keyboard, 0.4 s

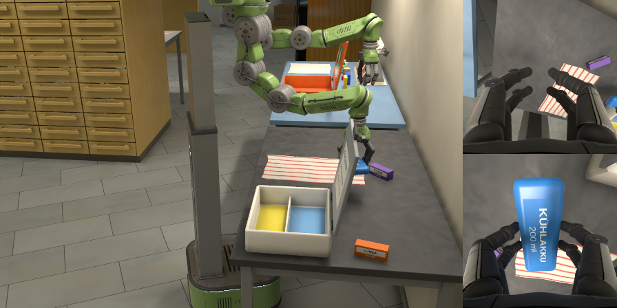R 443 799 1728, 0 100 -1, -100 0 -8, 60, tips 19 -38 146, 18 38 147, -18 38 146, -18 -38 146. L 591 620 2196, 0 100 0, 16 0 -99, 25, tips 18 21 146, 18 -20 147, -18 -20 147, -18 20 147. Base. Camera 939, -1 40 92, 100 3 0

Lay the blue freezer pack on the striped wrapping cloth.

R> a37 f5 w83 e6 x15
